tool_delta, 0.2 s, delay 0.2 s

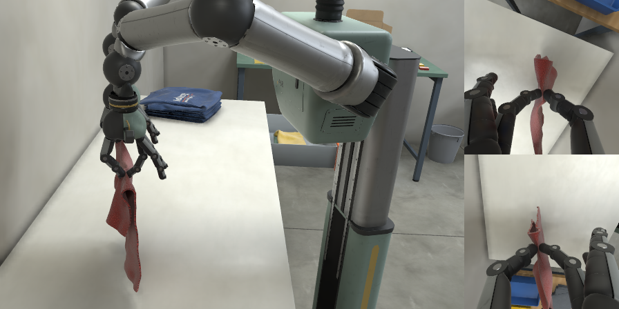R -260 484 1156, 0 100 0, 97 0 22, 1, tips 0 -16 143, 23 87 142, 0 3 146, -23 78 145. L -214 485 961, -1 100 -1, -97 -1 -24, 0, tips 0 12 143, 23 -78 145, 0 -6 145, -23 -87 142. Base. Camera 1625, 2 41 91, 100 -5 0

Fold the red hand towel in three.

R500501500500500500499t500524489i500503498m500463472r500499500 L500500500500500500499t500477488i500500500m500534476r500498499
